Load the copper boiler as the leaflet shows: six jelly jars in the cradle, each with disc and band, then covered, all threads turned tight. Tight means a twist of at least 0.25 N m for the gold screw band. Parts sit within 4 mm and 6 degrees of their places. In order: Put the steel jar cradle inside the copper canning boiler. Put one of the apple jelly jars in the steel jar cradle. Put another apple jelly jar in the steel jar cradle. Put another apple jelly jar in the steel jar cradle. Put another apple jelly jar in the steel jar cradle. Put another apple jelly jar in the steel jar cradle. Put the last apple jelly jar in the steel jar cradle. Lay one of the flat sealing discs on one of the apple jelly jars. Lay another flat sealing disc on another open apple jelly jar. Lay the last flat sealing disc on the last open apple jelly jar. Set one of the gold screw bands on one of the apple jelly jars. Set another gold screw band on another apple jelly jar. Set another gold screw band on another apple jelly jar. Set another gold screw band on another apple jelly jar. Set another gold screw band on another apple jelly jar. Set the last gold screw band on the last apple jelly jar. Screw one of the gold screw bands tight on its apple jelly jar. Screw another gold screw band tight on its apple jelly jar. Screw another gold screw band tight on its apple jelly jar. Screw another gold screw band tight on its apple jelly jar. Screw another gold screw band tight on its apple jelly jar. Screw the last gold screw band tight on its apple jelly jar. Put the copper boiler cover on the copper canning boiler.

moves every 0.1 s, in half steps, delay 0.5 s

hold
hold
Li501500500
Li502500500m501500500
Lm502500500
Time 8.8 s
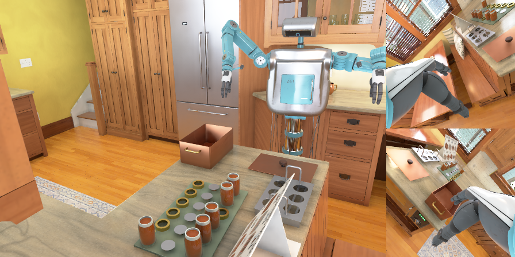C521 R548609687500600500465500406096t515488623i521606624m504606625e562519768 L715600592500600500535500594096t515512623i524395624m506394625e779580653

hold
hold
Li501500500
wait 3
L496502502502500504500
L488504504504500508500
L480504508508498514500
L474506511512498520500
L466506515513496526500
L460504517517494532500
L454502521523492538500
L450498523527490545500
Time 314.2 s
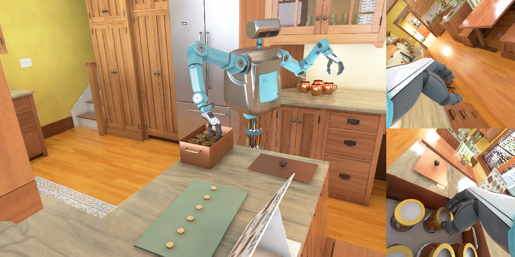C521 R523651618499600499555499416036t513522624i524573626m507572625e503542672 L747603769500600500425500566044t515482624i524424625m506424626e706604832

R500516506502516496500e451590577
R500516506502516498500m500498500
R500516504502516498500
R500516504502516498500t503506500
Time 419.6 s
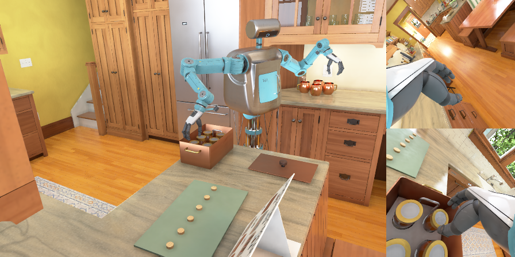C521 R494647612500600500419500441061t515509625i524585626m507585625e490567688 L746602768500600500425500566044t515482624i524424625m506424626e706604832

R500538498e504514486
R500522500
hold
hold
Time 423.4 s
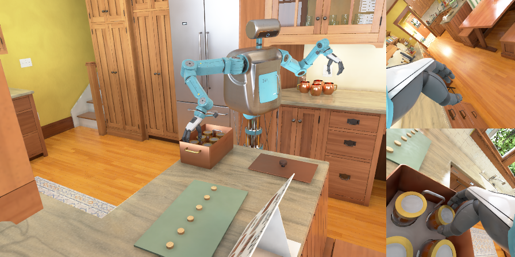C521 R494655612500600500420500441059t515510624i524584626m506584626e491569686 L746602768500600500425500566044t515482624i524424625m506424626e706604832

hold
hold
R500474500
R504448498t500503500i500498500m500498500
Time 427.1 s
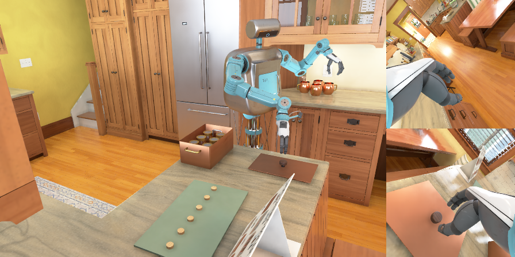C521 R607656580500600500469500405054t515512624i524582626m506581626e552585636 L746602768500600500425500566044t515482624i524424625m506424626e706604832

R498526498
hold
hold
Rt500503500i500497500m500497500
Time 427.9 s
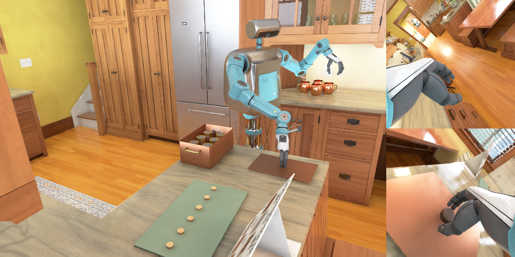C521 R606673576500600500469500405054t515512624i524582626m506581626e559593637 L746602768500600500425500566044t515482624i524424625m506424626e706604831

Rt500504500i500494500m500494500
Rt500504500i500494500m500494500
Rt500504500i500494500m500494500
Rt500504500i500494500m500494500
Rt500505499i500496499m500497499
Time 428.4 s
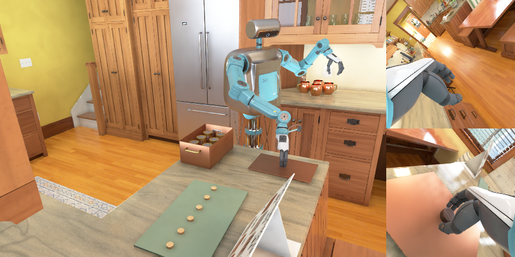C521 R606673576500600500469500405044t515517624i524576626m506576626e559593637 L746602768500600500425500566044t515482624i524424625m506424626e706604831

Rt501518495i499491497m500492496
Rt502530490i498486495m499486493
R502500502t503533488i498484494m499485493
Rt503533489i498482495m499484494
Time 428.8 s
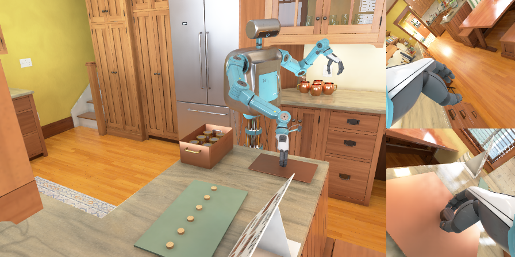C521 R606673576500600500469500405033t515521625i524569626m506569626e559593637 L746602768500600500425500566044t515482624i524424625m506424626e706604832

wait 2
Rm500483493
hold
R500486500
R498460502
R488428504498494500500
R472404513500486500500
R450404523500476500500
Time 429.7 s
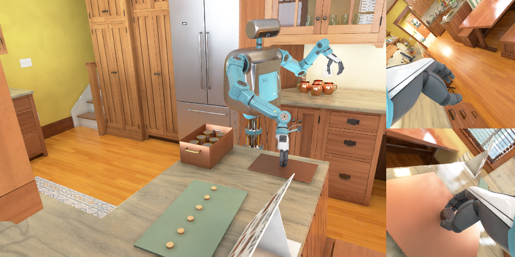C521 R606673576500600500469500405028t515524624i525567626m505567625e559593637 L746602768500600500425500566044t515482624i524424625m506424626e706604832

R431414533500468500500e388446520
R421426538500462500500e379450536
R419432540502460500500
R417434542502460500500
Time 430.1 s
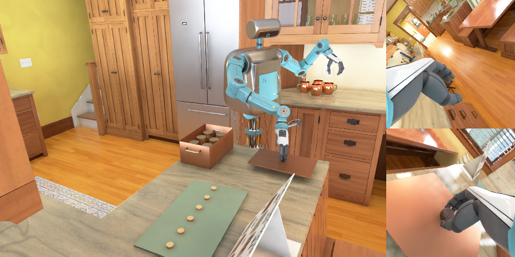C521 R605664577500600499472500404028t516524624i525567626m506567625e555590636 L747602768500600500425500566044t515482624i524424625m506424626e706604831

R419436540500460500500
R419440540500460500500
R417446540500460500500
R417452540500460500500
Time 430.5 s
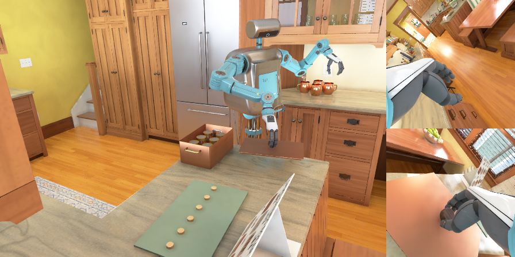C521 R591647584500600499495499400028t516524624i525567626m506567625e532579641 L746602768500600500425500566044t515482624i524424625m506424626e706604831

R417458540500458500500
R419466540502458500500e444490587
R419474538500460500500e459496577
R417484538500460500500e465496575
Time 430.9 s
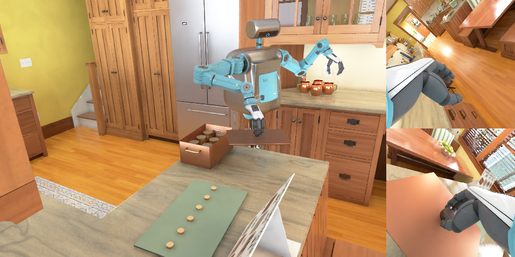C521 R574635593500600499524499403028t516524624i525567626m506567625e510573655 L746602768500600500425500566044t515482624i524424625m506424626e706604832

R417490538500460500500e473500567
R417496538500460498500e479510560
R417502540500460500500e483518556
R417506540500460500500
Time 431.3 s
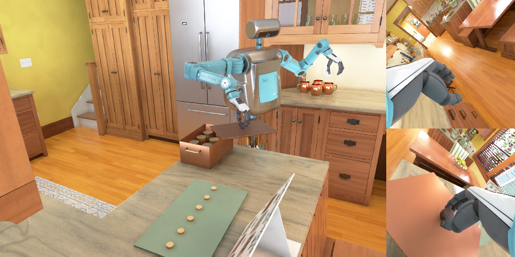C521 R557628602500600500551500414028t516524624i525567626m506567625e496569673 L746602768500600500425500566044t515482624i524424625m506424626e706604831

R417510540502460500500
R419510538502462500500t504533488i496482494
R421512538500462500500
R431510535500466500500
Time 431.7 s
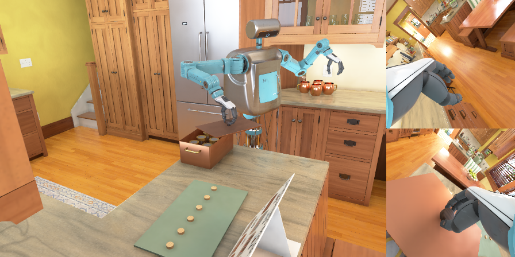C521 R538627611500600499576499435028t516524624i525567626m506567625e489571691 L746602768500600500425500566044t515482624i524424625m506424626e706604832

R448506525500474500500
R468502515502484502500
R486500508
Rt502533488i498482494m500485494
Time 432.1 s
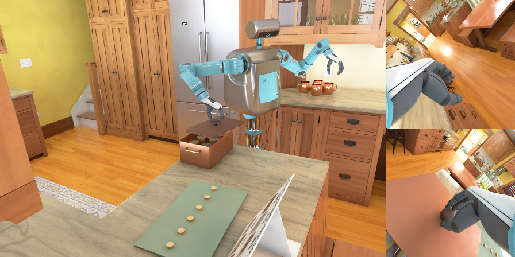C521 R523630619500600499589499455028t516524624i524567626m506567625e488574696 L746602768500600500425500566044t515482624i524424625m506424626e706604831

hold
hold
R500510496498498498500
R500524494498494496500
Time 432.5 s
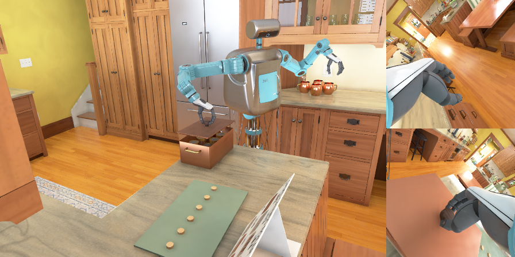C521 R513632624501600500596499471028t516523624i523567626m505566625e488576698 L746602768500600500425500566044t515482624i524424625m506424626e706604831

R500528492498494496500
R502526494498494496500
R502520498
R500516500
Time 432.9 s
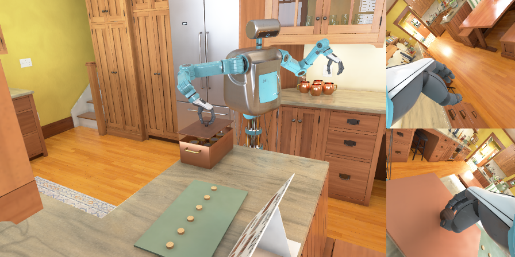C521 R513632624500600500596500471028t516524624i524567626m505567625e488576698 L746602768500600500425500566044t515482624i524424625m506424626e706604831

R500508504
R498502510
R496498516
R496498518
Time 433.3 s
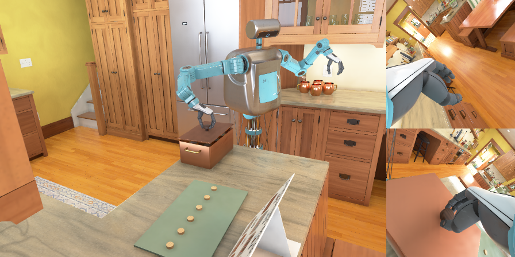C521 R513639622504600499597496475028t515524624i524567626m505567625e489579695 L746602768500600500425500566044t515482624i524424625m506424626e706604831

R498502510502500500500
R498506504506500502500
R498510500508500504500
R498510500508498504500
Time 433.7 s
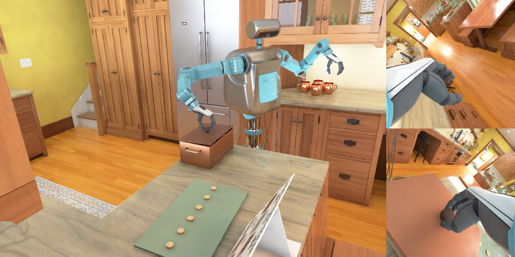C521 R513641624504600498597496475028t516524624i524567626m505567625e489580696 L746602768500600500425500566044t515482624i524424625m506424626e706604831

R498506496
R500500492502500502500
hold
hold
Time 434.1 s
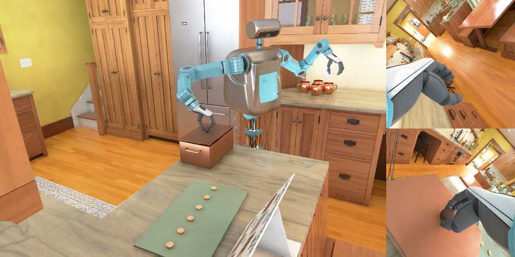C521 R513642625503600500597497475028t516524624i524567626m505567626e489580696 L747602768500600500425500566044t515482624i524424625m506424626e706604832

hold
hold
R500500500t500517496i498490497m501492497
Rt501500500i500499500m500499500
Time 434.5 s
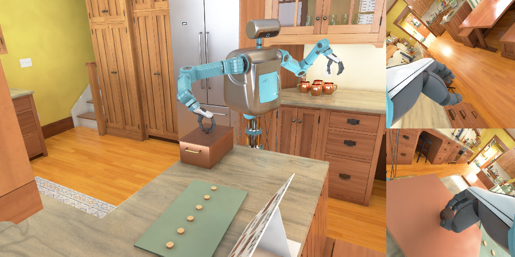C521 R513643624501600503597500475028t516524624i524567626m505567626e489579693 L746602768500600500425500566044t515482624i524424625m506424626e706604831

Rt500499500i500501500m500501500
Rt500499500i500502500m499502500
Rt500499500i500502500m500502500
Rt500498500i500503500m500503500
Rt499493500i500508500m500508500
Rt499492500i500509500m501510500
Rt499495500
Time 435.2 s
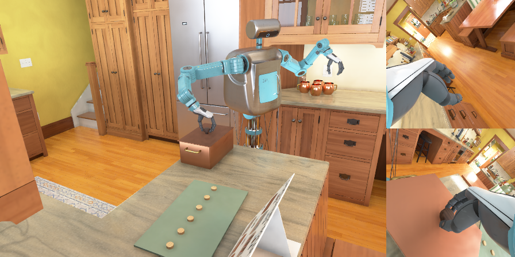C521 R513643624501600503597500475034t517521625i524570626m505569626e489579693 L746602768500600500425500566044t515482624i524424625m506424626e706604831

hold
hold
hold
R500486500t500501500
R500464500
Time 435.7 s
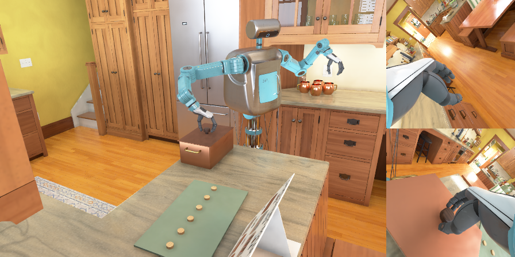C521 R513643624501600503597500475050t516514625i524579626m506579626e489579693 L746602768500600500425500566044t515482624i524424625m506424626e706604831

R502436502t500496500i500504500m500504500
R504412506t500490500i500510500m500509500
R506400510
R510400516m500506499
R510414518
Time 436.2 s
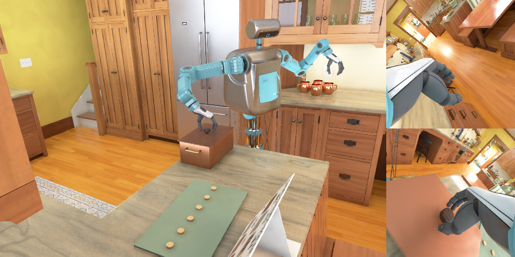C521 R513642624501600503597500475051t515514625i524579626m506580626e489579693 L746602768500600500425500566044t515482624i524424625m506424626e706604831

R508436514e498492512
R506462510
R502484504
hold
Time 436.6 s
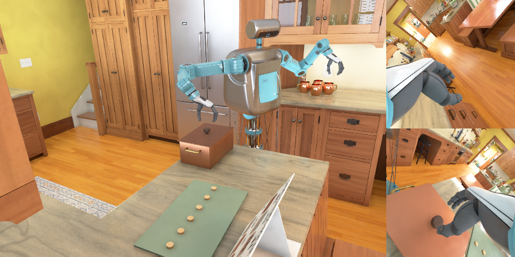C521 R514623625501600503597500475068t515506625i524588626m506588626e488573697 L746602768500600500425500566044t515482624i524424625m506424626e706604831

hold
hold
hold
hold
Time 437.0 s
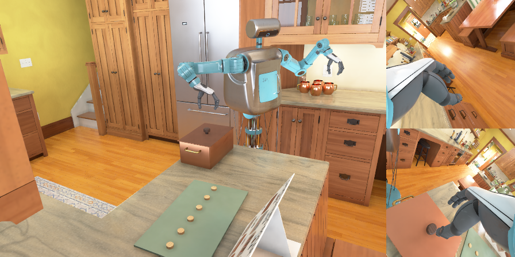C521 R515611628501600503597500475070t515504625i524589626m506590625e488572699 L747602768500600500425500566044t515482624i524424625m506424626e706603832

hold
hold
hold
hold
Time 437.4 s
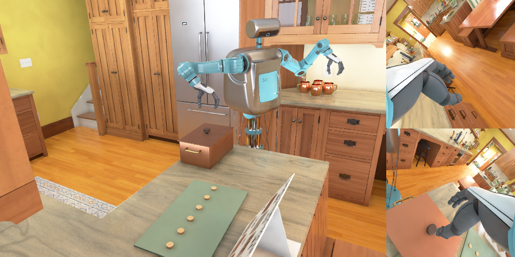C521 R515611628501600503597500475070t515504625i524589626m506590625e488572698 L746602768500600500425500566044t515482624i524424625m506424626e706604832

hold
hold
hold
hold
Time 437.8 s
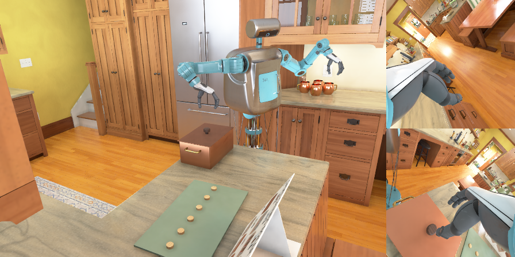C521 R515611628501600503597500475070t515504625i524589626m506590625e488572698 L746602768500600500425500566044t515482624i524424625m506424626e706604832

hold
hold
hold
hold
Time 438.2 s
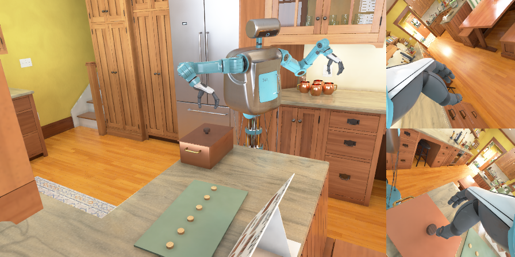C521 R515611628501600503597500475070t515504625i524589626m506590625e488572698 L746602768500600500425500566044t515482624i524424625m506424626e706604832

done
